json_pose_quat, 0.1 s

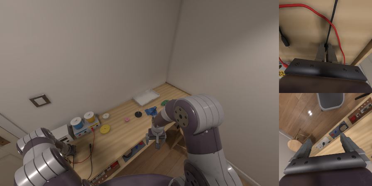R 325 -129 220, 0 0 -100, 0 100 0, 94. L 371 508 16, 24 10 -97, -38 93 0, 12. Base. Camera 29 -4 859, 80 -5 -60, -7 -100 0
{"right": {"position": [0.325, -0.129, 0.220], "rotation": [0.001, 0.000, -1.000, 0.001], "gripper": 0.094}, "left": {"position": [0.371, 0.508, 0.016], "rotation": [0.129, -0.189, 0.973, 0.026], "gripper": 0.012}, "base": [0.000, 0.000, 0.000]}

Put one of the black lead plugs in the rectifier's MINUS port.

{"right": {"rotation": [0.000, 0.000, -1.000, 0.001]}, "left": {"position": [0.374, 0.511, 0.022], "gripper": 0.000}}
